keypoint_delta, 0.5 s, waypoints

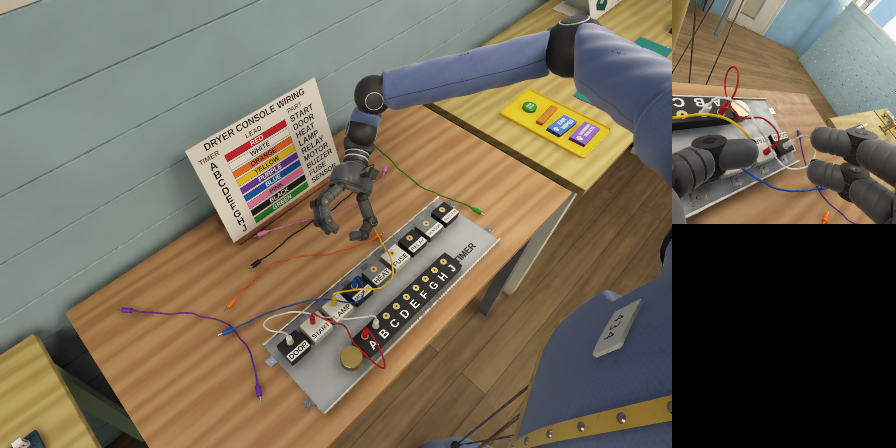R -2 822 584, -19 38 -91, -81 -58 -7, 40, tips 0 -32 159, 15 30 160, -15 30 160. Base. Camera 1031, -1 80 60, 100 2 0

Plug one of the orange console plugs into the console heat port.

R384457446482584582536561511t500500500i500501500m500501500 B500500499
